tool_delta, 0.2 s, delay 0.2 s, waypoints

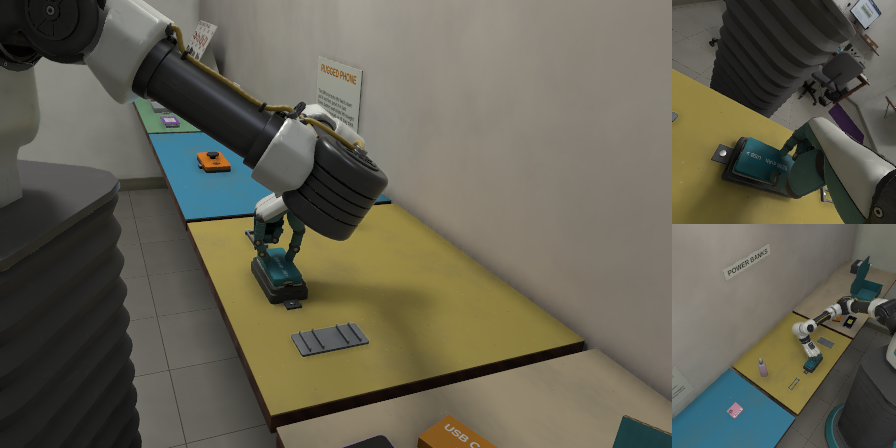R -77 438 887, 0 100 0, -98 0 -21, 13, tips 15 26 124, 15 64 125, 7 44 75, -10 40 66, -22 39 60. Base. Camera 1381, 2 39 92, 100 -6 0

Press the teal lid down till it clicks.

R502498513499500501487t501512498i502491498m500500496r500500497l501500497 B500500500
